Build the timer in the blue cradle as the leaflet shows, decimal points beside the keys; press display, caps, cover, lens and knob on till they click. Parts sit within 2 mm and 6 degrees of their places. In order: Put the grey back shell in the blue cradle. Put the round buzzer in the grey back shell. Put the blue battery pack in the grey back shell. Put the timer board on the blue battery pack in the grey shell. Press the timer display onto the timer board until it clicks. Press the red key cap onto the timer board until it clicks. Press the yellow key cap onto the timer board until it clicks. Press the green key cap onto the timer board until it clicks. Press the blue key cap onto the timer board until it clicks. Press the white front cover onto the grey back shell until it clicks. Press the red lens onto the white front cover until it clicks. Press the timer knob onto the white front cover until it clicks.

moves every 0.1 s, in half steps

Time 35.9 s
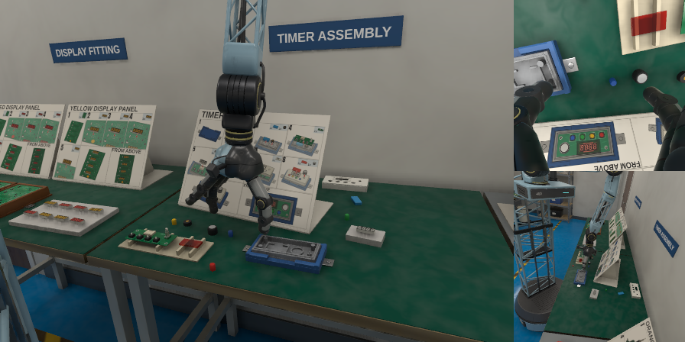C520 R480594437490599502419490558122t500425676i530622659m500570678r470622659e500412455

R415504558509520505500t500506500m500489500
R414504560509520505500t500507500m500489500
R415504558509520505500t500508499m500489500e461512521
R415504558509520505500t500508499m500489500e459510521
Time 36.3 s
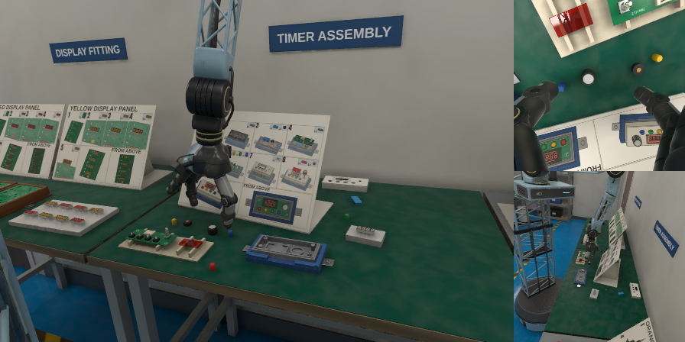C520 R461595450488599510430484570100t500433676i530622659m500556678r470622659e490413461

R417506554510520504500t500508500m500489500e456514522
R425510550508518503500t500508500m500489495e454520521
R446516535505512503500t500509500m500488490e464526516
R467520522503508502500t500510500m500489486e483528508
